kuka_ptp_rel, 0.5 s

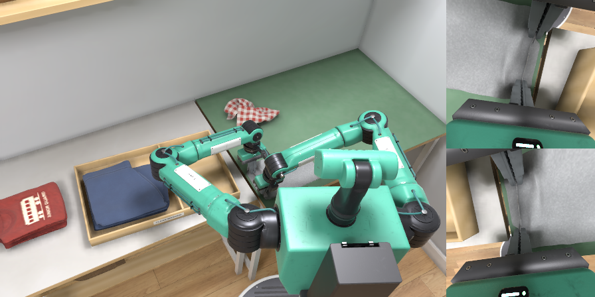R joints 90 1 -107 107 -106 70 -94, 419 134 798, 15 12 -98, 41 -91 -5, 3. L joints 75 42 -88 105 88 -85 -94, 522 170 797, -16 -8 -98, -40 91 0, 2. Torso joints 557. Base. Camera -506 367 2166, 64 -4 -76, -4 -100 3

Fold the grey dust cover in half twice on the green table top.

R: PTP_REL {A1 3.68, A2 2.34, A3 2.46, A4 2.26, A5 4.01, A6 2.94, A7 -1.72}
R: GRIP(1.8)
L: PTP_REL {A1 2.70, A2 -1.14, A3 1.74, A4 0.19, A5 2.71, A6 -2.89, A7 1.38}
L: GRIP(2.1)
